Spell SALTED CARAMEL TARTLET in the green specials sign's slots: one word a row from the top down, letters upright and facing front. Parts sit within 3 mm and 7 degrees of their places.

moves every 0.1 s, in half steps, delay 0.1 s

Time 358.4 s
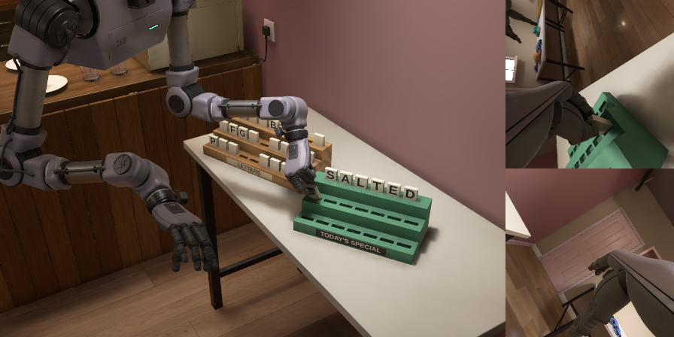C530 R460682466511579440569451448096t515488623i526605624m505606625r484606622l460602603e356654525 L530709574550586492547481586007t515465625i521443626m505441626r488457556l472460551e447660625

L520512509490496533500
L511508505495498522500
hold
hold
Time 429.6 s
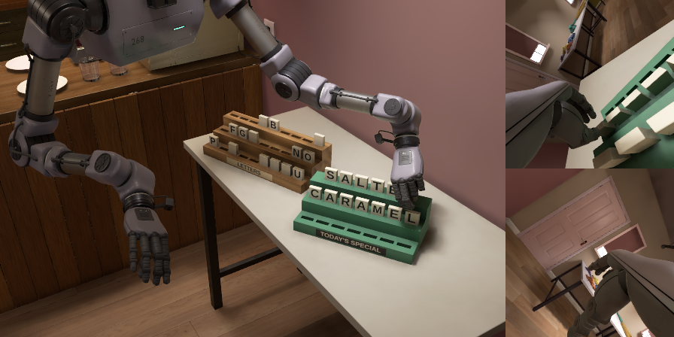C530 R440682459493579439552451430096t515488623i526605624m505606625r484606622l460602603e357654546 L589699547530594484537504593016t515469624i522438625m505437626r489460566l473462559e517646616

L453448558490438518500
L444462570490426519500
L440478574488418517500
L441492573489418515500
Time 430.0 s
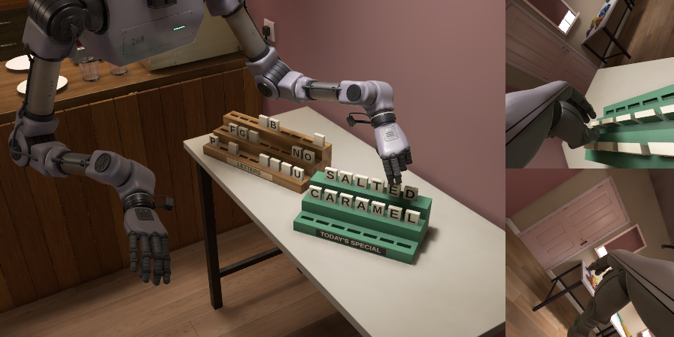C530 R440683460493579439552451430096t515488623i526605624m505606625r484606622l460602603e357654546 L578691561524597491487512598016t515469624i522438625m505437626r489460566l473462559e502653638

L441498573492420514500
L443500571493422512500
L450502561496430509500
L462502549498442506500
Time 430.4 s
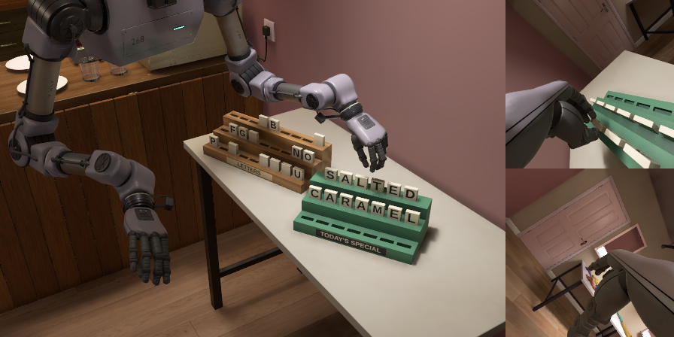C530 R440683460493579439552451430096t515488623i526605624m505606625r484606622l460602603e357654546 L567691575519598498438514577016t515469624i522438625m505437626r489460566l473462559e483656649

L475500533498460504500
L483500523499476502500
L493502510502488501500
hold
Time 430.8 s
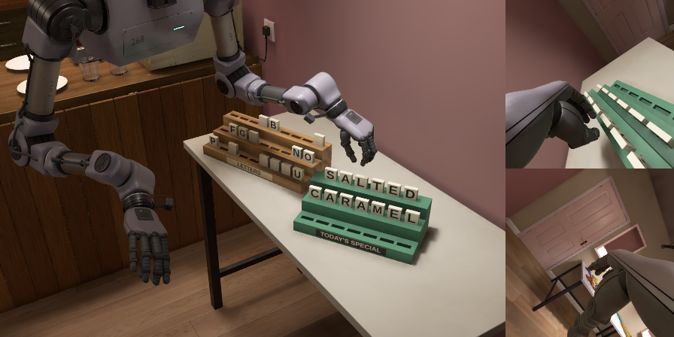C530 R440683460493579439552451430096t515488623i526605624m505606625r484606622l460602603e357654546 L563691581517599501423513563016t515469624i522438625m505437626r489460566l473462559e476657649

hold
hold
L499500502 B500499502
B498491511
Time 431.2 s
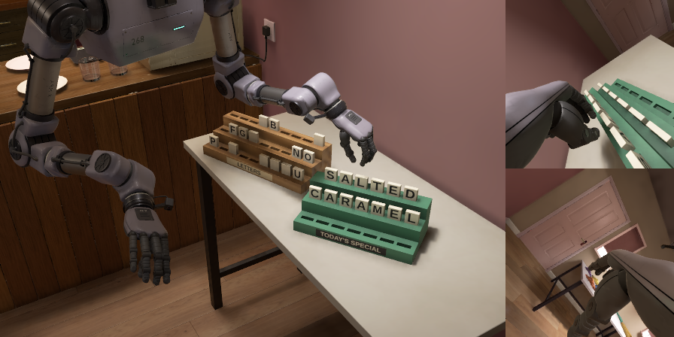C530 R440683460493579439552451430096t515488623i526605624m505606625r484606622l460602603e357654546 L563691581517599501423513562016t515469624i522438625m505437626r489460566l473462559e475657648

B495478528
B493466543
B493462549
B494469539
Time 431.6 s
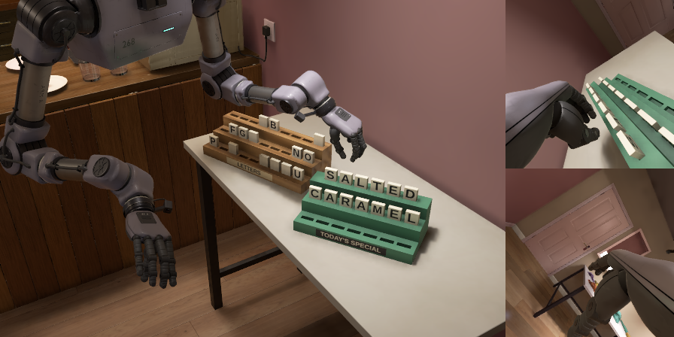C530 R443682455499579439559451436096t515488623i526605624m505606625r484606622l460602603e353654533 L553691588517599503417512554016t515469624i522438625m505437626r489460566l473462559e460657647

B497483522
hold
hold
hold
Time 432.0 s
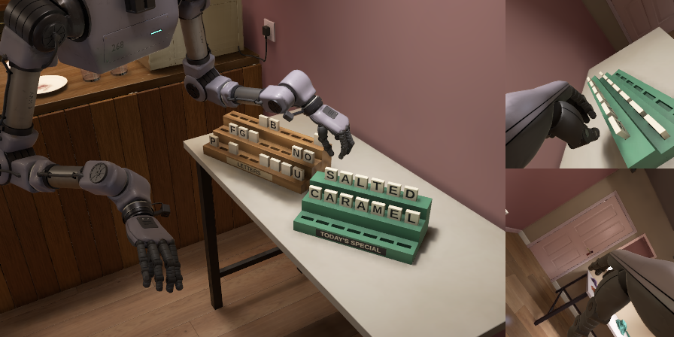C530 R446682454502579439561451438096t515488623i526605624m505606625r484606622l460602603e351654527 L550691591517599504415513551016t515469624i522438625m505437626r489460566l473462559e454657645

hold
hold
hold
L493500506500492500500
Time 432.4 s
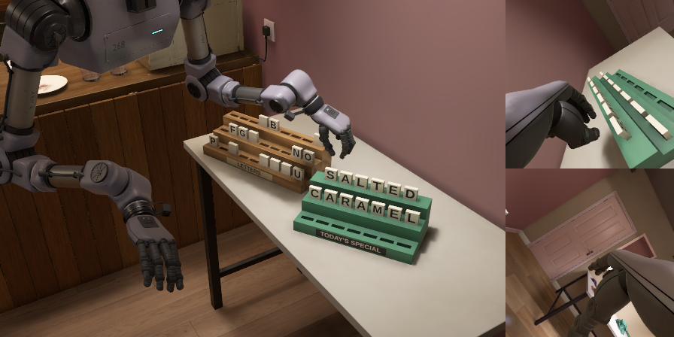C530 R446682454502579439561451438096t515488623i526605624m505606625r484606622l460602603e351654528 L550691591517599504415513551016t515469624i522438625m505437626r489460566l473462559e454657646

L486500513499482502500
L471500527499466502500
L460500537499452502500
L443504552498432504500
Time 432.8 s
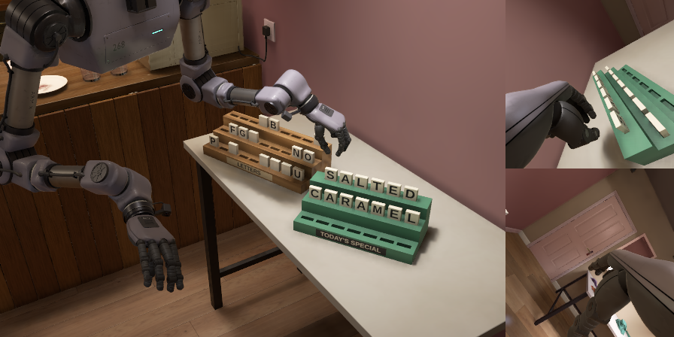C530 R446682454502579439561451438096t515488623i526605624m505606625r484606622l460602603e351654527 L545691596514599506406512531016t515469624i522438625m505437626r489460566l473462559e446657644

L432508562500418504500
L424524570504410502500
L422542571504406500500
L424560570507408499500
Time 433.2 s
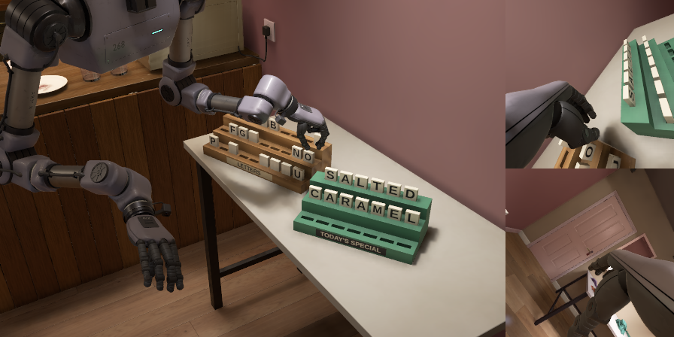C530 R445682454502579439561451438096t515488623i526605624m505606625r484606622l460602603e351654527 L530695610507599513405510472016t515469624i522438625m505437626r489460566l473462559e432657636

L430568566508414497500
L445568553508430497500
L460562537508448497500
L475548524505466498500
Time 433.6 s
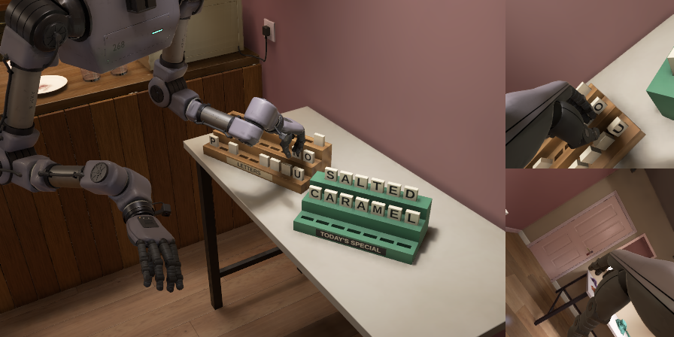C530 R445682454502579439561451438096t515488623i526605624m505606625r484606622l460602603e351654527 L518708621501598519430515430016t515469624i522438625m505437626r489460566l473462559e428656633

L485534515504480500500
L490522509
L496512505
L497506501
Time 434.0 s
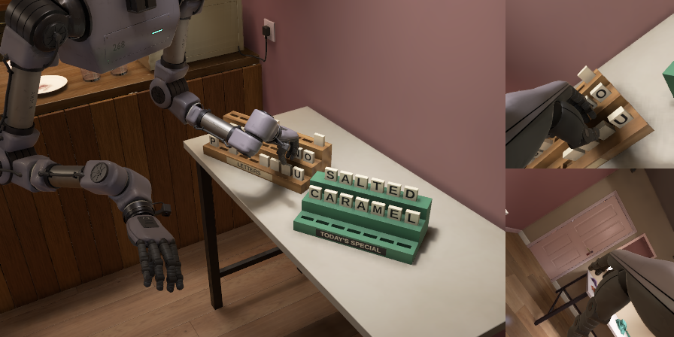C530 R446682454502579439561451438096t515488623i526605624m505606625r484606622l460602603e351654527 L515713623500598521437516424016t515469624i522438625m505437626r489460566l473462559e429656632

hold
hold
hold
L500512500
L500524500
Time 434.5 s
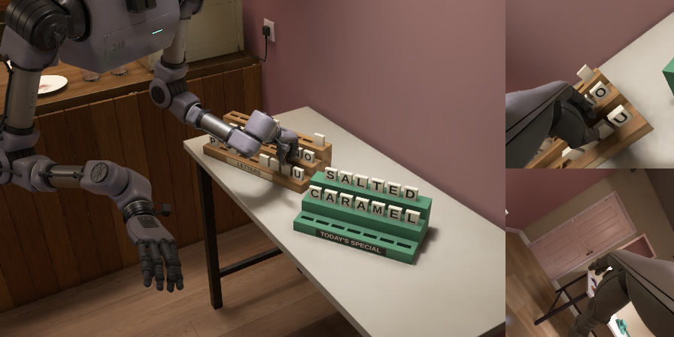C530 R446682454502579439561451438096t515488623i526605624m505606625r484606622l460602603e351654527 L515714623499598521437516424016t515469624i522438625m505437626r489460566l473462559e429657632

L500528500
L502524501
L500514500
hold
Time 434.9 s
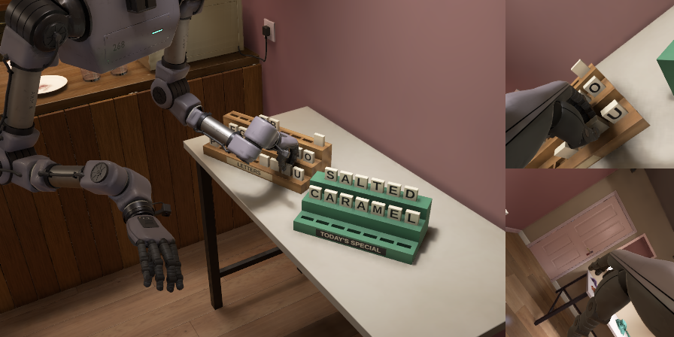C530 R446682454502579439561451438096t515488623i526605624m505606625r484606622l460602603e351654527 L516719623499598522437516424016t515469624i522438625m505438625r489460566l473462559e430657632

L500502500498500499500
hold
hold
Lt500498500i500502500m500501500
Lt500495500i500505500m500505500
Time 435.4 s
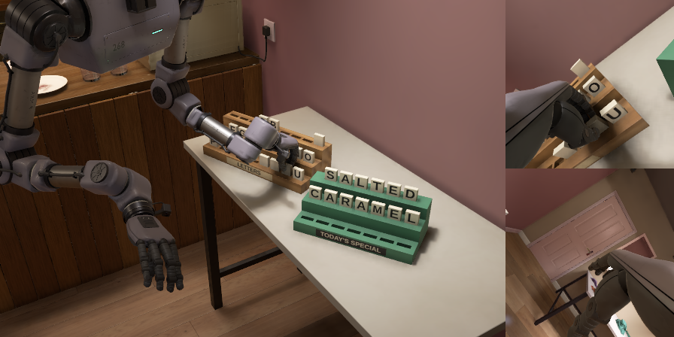C530 R445682454502579439561451438096t515488623i526605624m505606625r484606622l460602603e351654527 L516719623500598521437516424015t515468624i522438625m505438625r489460566l473462559e430657632

Li500505500
L498502499t500495500i499506500m500505500
Lt500498499i500501499m500501499
Lt501494498i500503498m500503498r500500499l500500499
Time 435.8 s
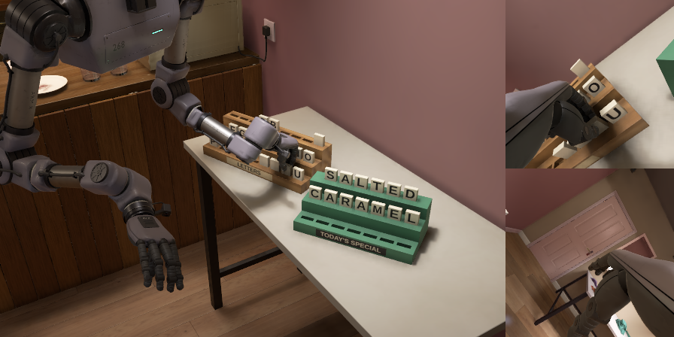C530 R446682454502579439561451438096t515488623i526605624m505606625r484606622l460602603e351654527 L516719623500598521437516424009t515466625i521442626m505442626r489460566l473462559e430657632

Lt501489497i500504498m500505498r500500497l500500497
Lt501489497i500505499
L500498500m500505498r500500497l500500498
L500488500r500500497l500500498
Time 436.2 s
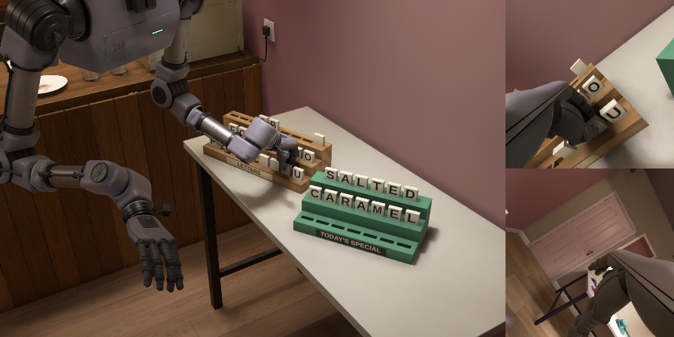C530 R446682454502579439561451438096t515488623i526605624m505606625r484606622l460602603e351654527 L515719623500598521437516424008t515465624i521442626m505442626r489460562l473462556e430657632

L500474500l500500498
L502456496500504500500r500500497l500500498
L501440492500512500500
L501428483496526498500r500499497l500499498
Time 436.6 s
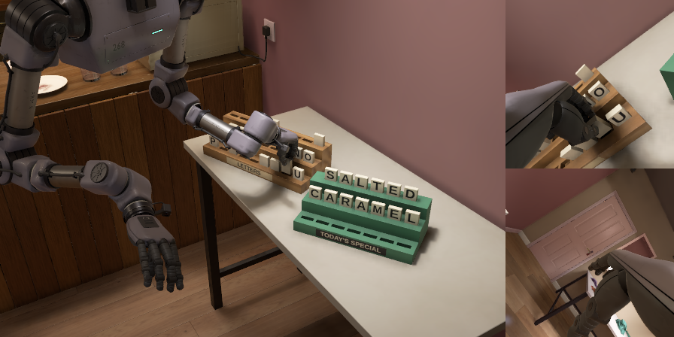C530 R446682454502579439561451438096t515488623i526605624m505606625r484606622l460602603e351654527 L516711622501598521434516427008t515465624i521442626m505442625r489460559l473462554e427656632

L501424472494542498500
L502426460494560498500
L504436450495576496500r500499499l500499499
L505454443497588492500
